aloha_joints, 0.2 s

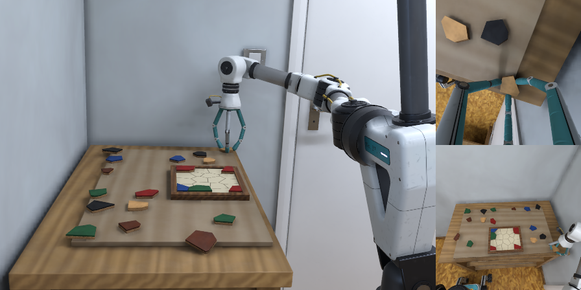R joints 91 105 -71 68 -92 100 -116, 306 -771 27, 0 0 -100, -20 -98 0, 36, tips 0 -24 199, 22 13 200, -21 12 199. Torso joints 213. Base. Camera 546 906 476, -12 -96 -25, -99 11 4
[1.587, 1.835, -1.235, 1.186, -1.604, 1.749, -2.016, 0.21, 0.000, -0.024, 0.199, 0.022, 0.013, 0.200, -0.021, 0.012, 0.199, 0.213, 0.000, 0.000, 0.000]

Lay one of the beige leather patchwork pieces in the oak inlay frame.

[1.593, 1.829, -1.191, 1.182, -1.622, 1.791, -2.020, 0.13, 0.000, -0.021, 0.198, 0.017, 0.010, 0.198, -0.017, 0.010, 0.198, 0.213, 0.000, 0.000, 0.000]
